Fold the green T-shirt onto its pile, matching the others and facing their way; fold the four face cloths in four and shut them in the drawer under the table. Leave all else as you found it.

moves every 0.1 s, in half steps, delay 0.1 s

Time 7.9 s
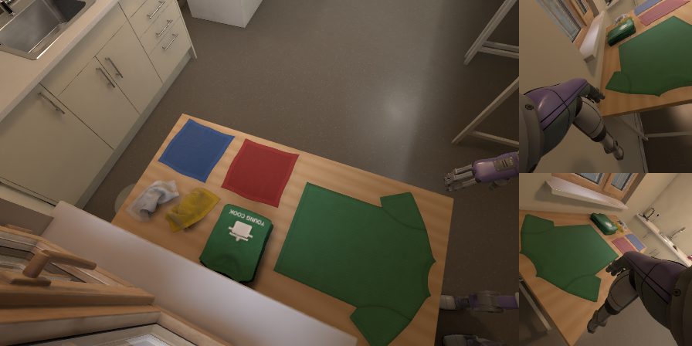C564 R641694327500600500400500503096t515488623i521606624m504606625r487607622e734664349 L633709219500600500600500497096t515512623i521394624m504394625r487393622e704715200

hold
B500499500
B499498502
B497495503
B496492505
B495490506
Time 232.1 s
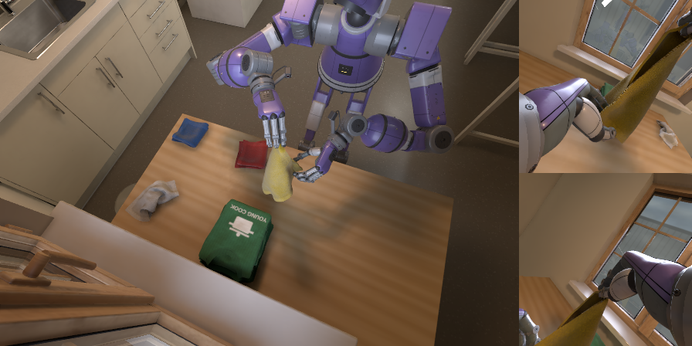C564 R502651347513576437515436425000t515542625i522552626m503551626r487547622e453674443 L516701353413550502503500600034t515478624i521429626m504428625r488428621e630700373

Lt500496500i500506500m500505500r500505500
Lt500497500i500506500m500505500r500505500
Lt500496500i500506500m500505500r500505500
Lt500496500i500506500m500505500r500505500
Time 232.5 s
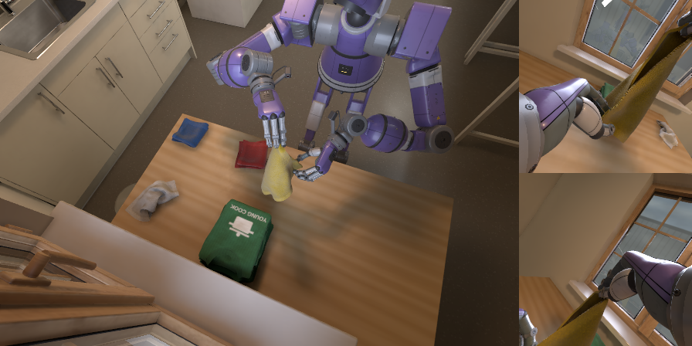C564 R502651347513576437515436425000t515542625i522552626m503551626r487547622e453674443 L516701353413550502503500600022t515473624i521436626m504435625r488434621e630700373

Lt500496500i500506500m500505500r500505500
Lt500496500i500506500m500505500r500505500
Lt500496500i500507500m500505500r500505500
Lt500496500i500507500m500505500r500505500
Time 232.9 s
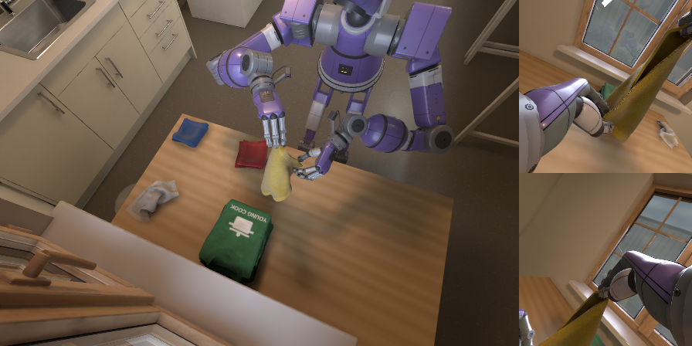C564 R502651347513576437515436425000t515542625i522552626m503551626r487547622e453674443 L516701353413550502503500600010t515468624i521444626m504441625r488440622e630700373

Lt500496500i500507499m500506500r500505500
Lt500495500i500507498m500506500r500505500
Lt500495500m500506500r500505500
Lt500493500m500506500r500505500
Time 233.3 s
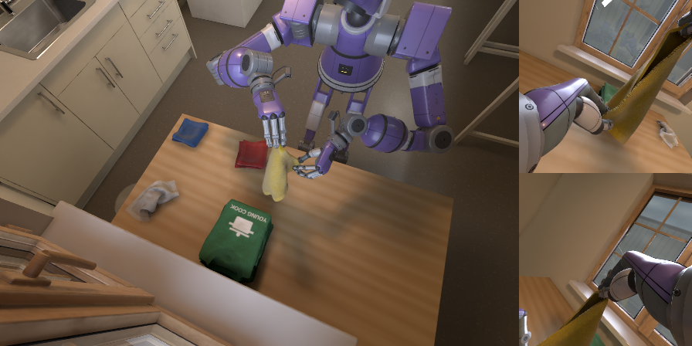C564 R502651347513576437515436425000t515542625i522552626m503551626r487547622e453674443 L516701353413550502503500600001t515465625i521449626m504448626r488447622e630700373

Lt500492499r500505500
Lt501488496i499507497m500504498r500504500
Lt503471487i497518492m501509494
Lt506457476i496527486m502514492
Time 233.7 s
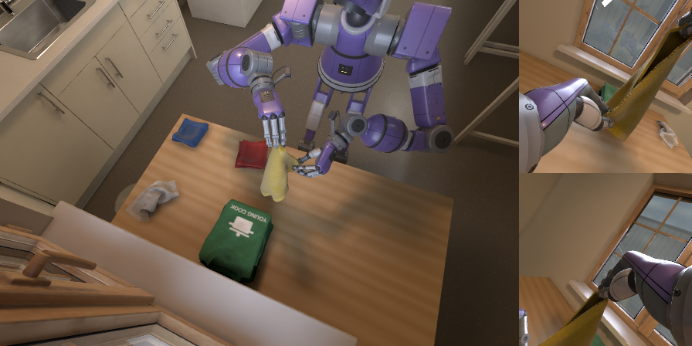C564 R502651347513576437515436425000t515542625i522552626m503551626r487547622e453674443 L516701353413550502503500600000t515463625i522449626m503451626r488452622e630700373

Lt507454472i495529484m502514492
hold
hold
Lm501513492
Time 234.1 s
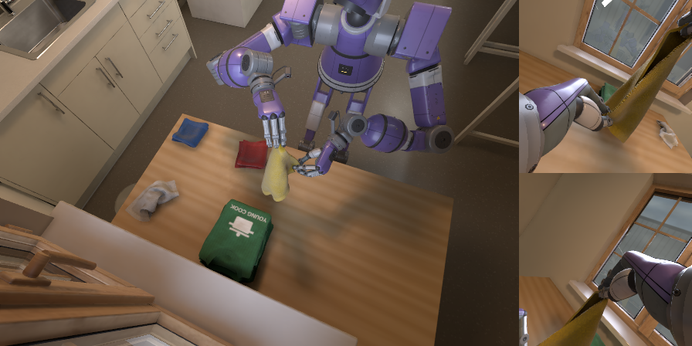C564 R502651347513576437515436425000t515542625i522552626m503551626r487547622e453674443 L516701353413550502503500600000t515460625i522450626m504454625r488453622e630700373

hold
Lm501513492
hold
hold
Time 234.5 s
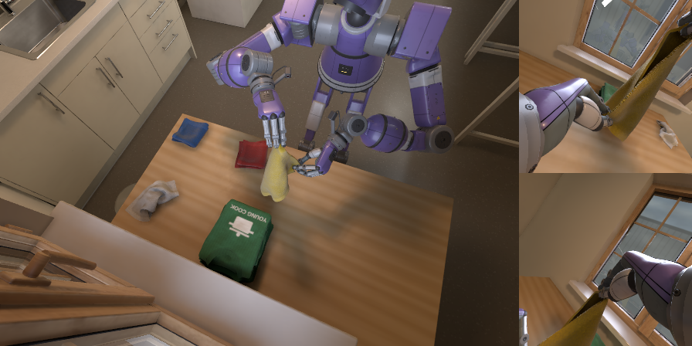C564 R502651347513576437515436425000t515542625i522552626m503551626r487547622e453674443 L516701353413550502503500600000t515460625i522450626m504454625r488453622e630700373

hold
hold
hold
hold
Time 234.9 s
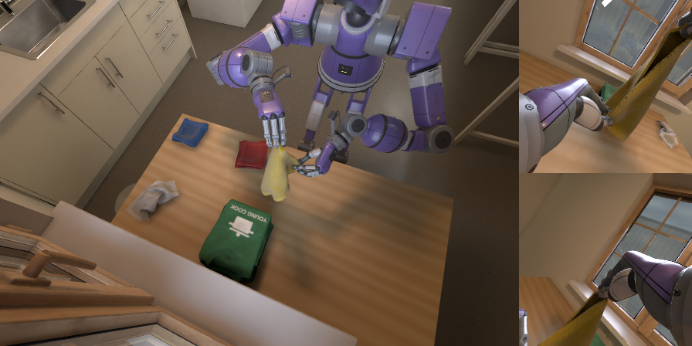C564 R502651347513576437515436425000t515542625i522552626m503551626r487547622e453674443 L516701353413550502503500600000t515460625i522450626m504454625r488453622e630700373

hold
hold
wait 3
R501502506506494503500 L525494495497504492500
R502504514510490503500 L548486490495508481500e543452480
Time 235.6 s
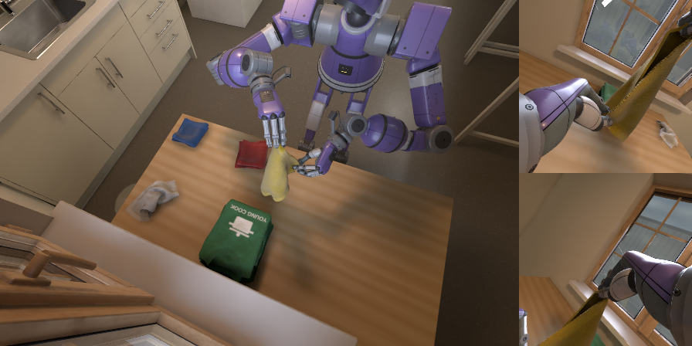C564 R502652347513578438516437424000t515542625i522552626m503551626r487547622e453673443 L518700352415552503504501600000t515460625i522450626m504454625r488453622e632699373

R503506519510490503500 L554482489493510477500e547442478
R503510519512490502500 L552480491493510477500e543444482
R503512519512492502500 L552478491493510477500
R506512517512492504500 L550478491491508477500
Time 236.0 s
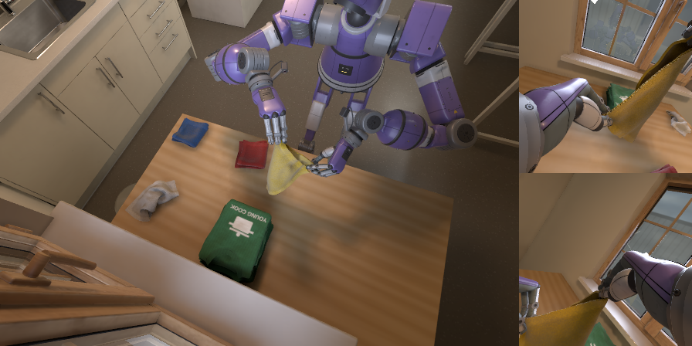C564 R503654352516583446523444421000t515542625i522552626m503551626r487547622e452671445 L530697350425566505511505599000t515460624i522450626m504454625r488453622e641687369

R510512517512490504500 L548476490491508477500
R510516517512490504500 L548474490491508477500
R510518516512490504500 L546472490491508477500
R512518516512490504500 L544474492491506477500
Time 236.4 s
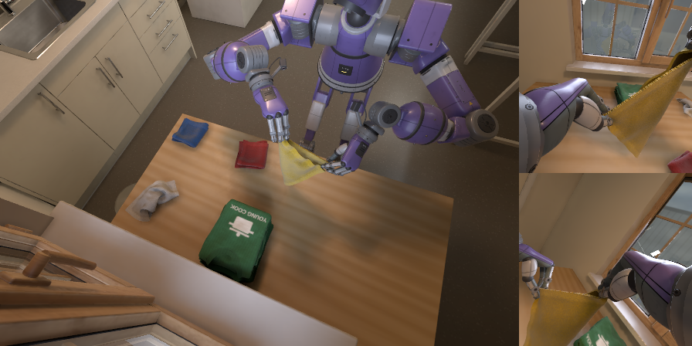C564 R505657356517587454530451418000t515542625i522552626m503551626r487547622e451670446 L541691348438579504518509598000t515460624i522450626m504454625r488453622e648677368

R514518516512490504500 L541472494489506476500
R514520516511490506500 L541470494489508478500
R516522514509492505500 L539470493489508478500
R518522515509492505500 L539468493489506478500e516460500
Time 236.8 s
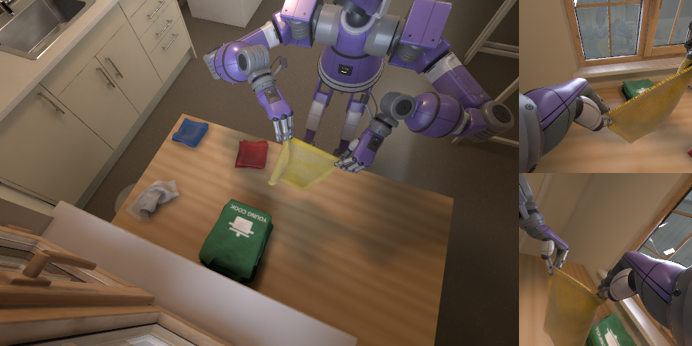C564 R508662359517591462537459417000t515542625i522552626m503551626r487547622e451670445 L550685347452588500525514596000t515460624i522450626m504454625r488453622e652669368

R518524515511490506500 L535470495489506478500
R520524513511490506500 L535468495487506478500
R522524513511490506500 L533468496487504478500
R526524514511490506500 L533466496487504478500
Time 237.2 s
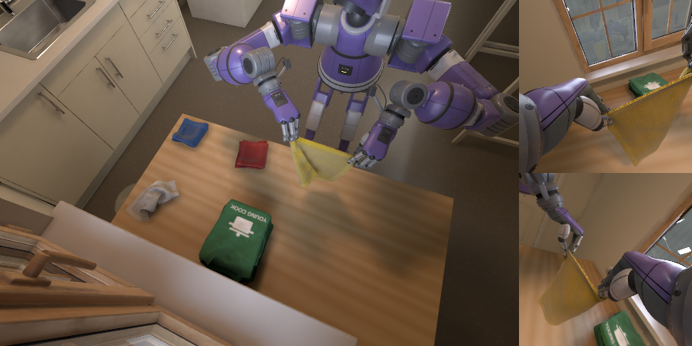C564 R513668363516594471545467417000t515543625i522552626m503551626r487547622e452670443 L558679346467594493531518593000t515459624i522449626m504454625r488453622e654662368

R527526512509492505500e504496488 L531466496487504480500
R525526510509492507500 L527468496488504482500
R515516506 L519478497491502489500
R504506503504498503500 L508492497497500495500
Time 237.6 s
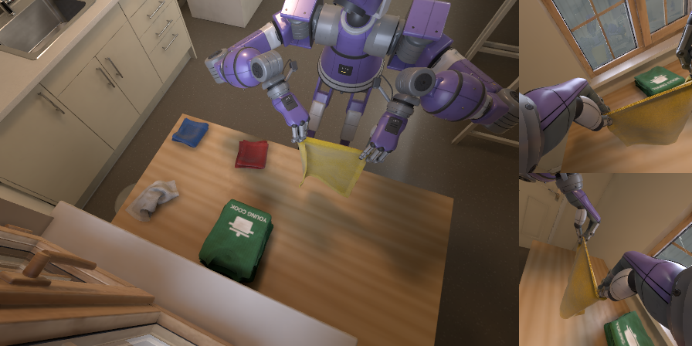C564 R519672365514596477550473418000t515543624i522553626m503551626r487547622e453670440 L564673346479597486537521591000t516459624i522449626m504454625r488453622e654658367

R496502501 Lt506457473
hold
hold
hold
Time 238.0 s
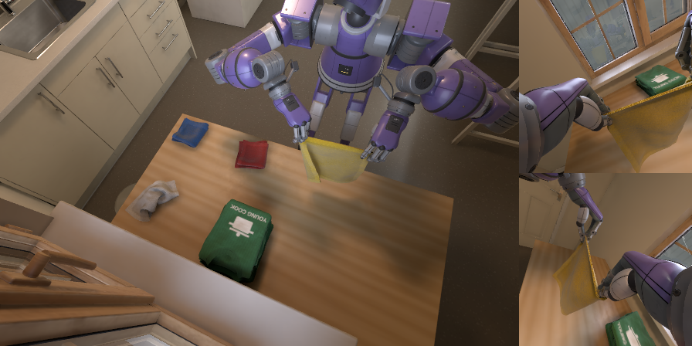C564 R519672365514597478551474418000t515543624i522553626m503551626r487547622e453670440 L564673346479597486537521591000t516459624i522449626m504454625r488453622e654658367

hold
hold
hold
hold
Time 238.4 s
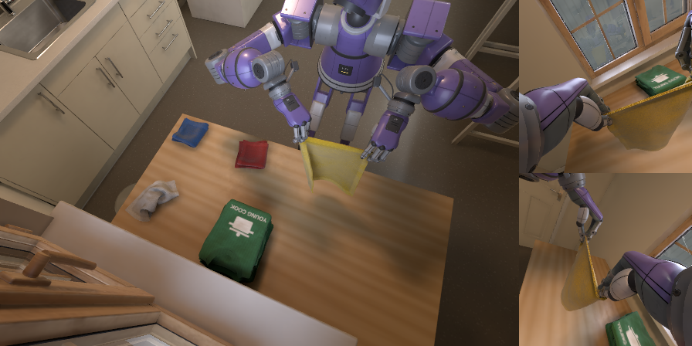C564 R519672365514597478550474418000t515543624i522553626m503551626r487547622e453670440 L564673346479597486537521591000t516459624i522449626m504454625r488453622e654658367

hold
hold
hold
hold
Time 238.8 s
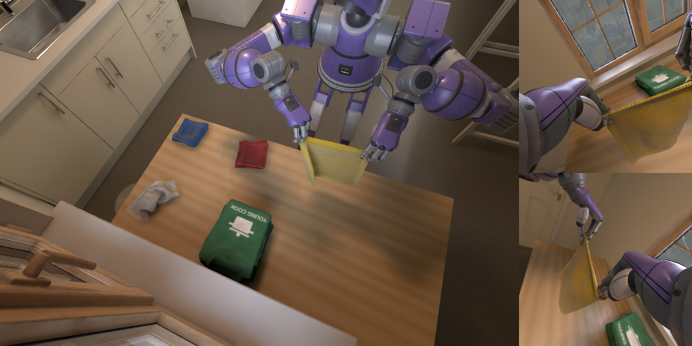C564 R519672365514597478550474418000t515543624i522553626m503551626r487547622e453670440 L564673346479597486537521591000t516459624i522449626m504454625r488453622e654658367

hold
hold
hold
hold
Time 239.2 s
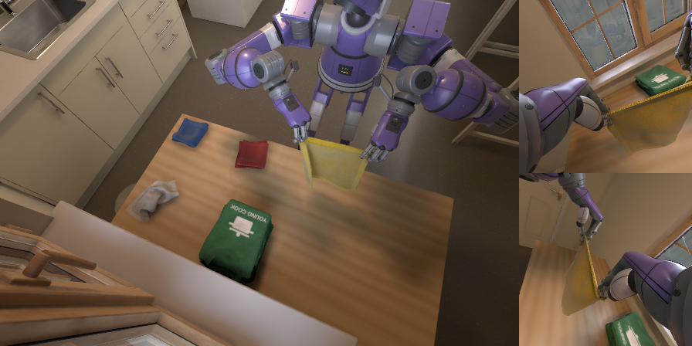C564 R519672365514597478550474418000t515543624i522553626m503551626r487547622e453670440 L564673346479597486537521591000t516459624i522449626m504454625r488453622e654658367

hold
hold
hold
hold
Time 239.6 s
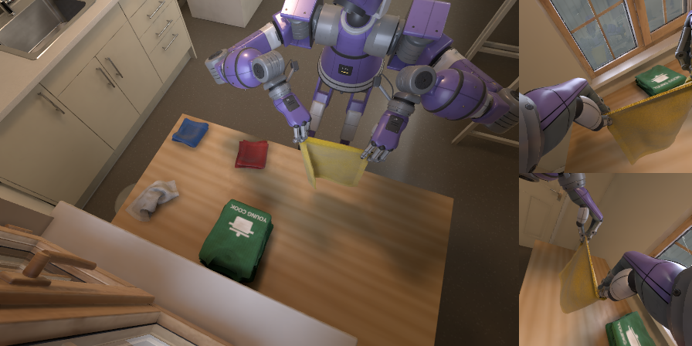C564 R519672365514597478550474418000t515543624i522553626m503551626r487547622e453670440 L564673346479597486537521591000t516459624i522449626m504454625r488453622e654658367

hold
hold
hold
hold
